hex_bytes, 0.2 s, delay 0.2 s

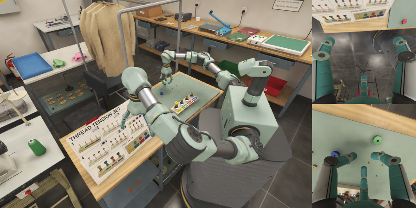R 71 782 1196, 0 100 -1, 89 0 45, 39, tips 0 -28 146, 24 14 147, -24 13 146. L -82 539 487, 0 100 0, 33 0 94, 142, tips 0 82 147, 71 -41 147, -71 -41 147. Base. Camera 1664, -2 66 75, 100 3 0

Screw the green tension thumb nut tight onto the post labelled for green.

85A85188B80B80E340B8A800800800800800800800800800800800800800800800000800800800800800800800800800800800800
